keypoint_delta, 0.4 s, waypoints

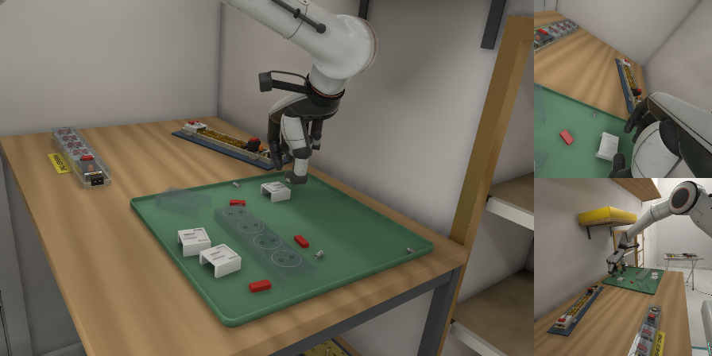R 58 322 790, 1 100 0, -30 0 95, 25, tips 24 34 155, 24 99 157, 9 62 105, -14 57 94, -31 55 85. Camera 365, 3 38 92, 100 -8 0

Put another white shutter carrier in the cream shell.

R502501500506501506487500498t500501500i500500500m500500500r500500499l501500499
